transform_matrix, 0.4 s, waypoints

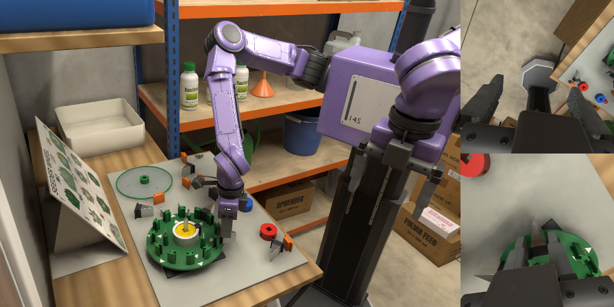R 474 -226 94, 0 0 -100, 83 56 0, 31. L 525 124 422, 0 0 -100, 0 -100 0, 94. Base. Camera 1067 184 770, -70 -49 -52, -61 79 7
right matrix: -0.559 0.829 0.003 0.474 0.829 0.559 0.001 -0.226 -0.001 0.003 -1.000 0.094; gripper: 0.031
left matrix: 1.000 0.000 0.000 0.525 0.000 -1.000 0.000 0.124 0.000 0.000 -1.000 0.422; gripper: 0.094
base: 0.000 0.000 0.000

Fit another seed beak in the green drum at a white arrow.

right matrix: 0.042 0.999 -0.004 0.445 0.999 -0.042 -0.001 -0.181 -0.001 -0.004 -1.000 0.106; gripper: 0.034
